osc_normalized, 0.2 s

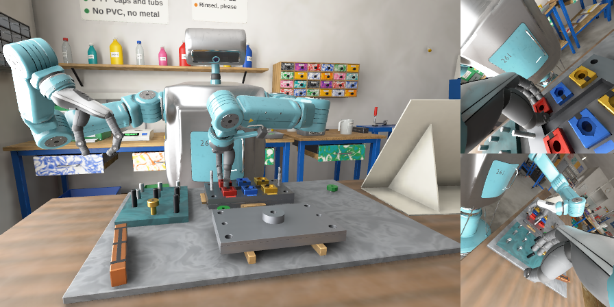R 428 -315 1035, 0 0 -100, 9 100 0, 41, tips 15 19 124, 24 75 125, 6 75 125. L 386 -15 931, -3 2 -100, 100 1 -3, 28, tips 15 -23 124, 24 -65 125, 6 -66 124. Base. Camera 1033 -118 1136, -96 18 -19, 18 98 0

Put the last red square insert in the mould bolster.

[0.006, 0.004, 0.006, 0.000, -0.001, -0.028, 0.25, -0.001, 0.029, 0.000, 0.000, -0.034, 0.000, 0.000, -0.032, 0.000, 0.001, 0.003, 0.045, 0.000, 0.000, 0.000, 0.73, -0.009, 0.108, 0.056, 0.006, -0.056, 0.024, 0.006, -0.044, 0.024, 0.000, 0.000, 0.000]
